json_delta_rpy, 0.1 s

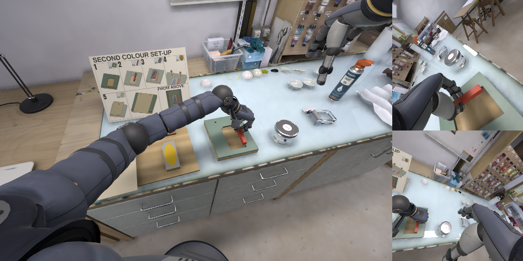R 537 -151 422, 0 0 -100, 100 0 0, 96, tips 15 -12 123, 21 106 124, 4 106 125, -13 107 122, -28 104 102. L 617 -44 69, 7 3 -100, -44 90 -1, 10, tips 15 -32 124, 23 -58 125, 5 -57 125, -10 -43 56, -22 -42 51. Base. Camera 124 20 619, 61 16 -77, 26 -97 0

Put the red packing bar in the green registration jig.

{"left": {"position": {"x": -0.1, "y": 0.0, "z": -5.3}, "grip": 0.00}}
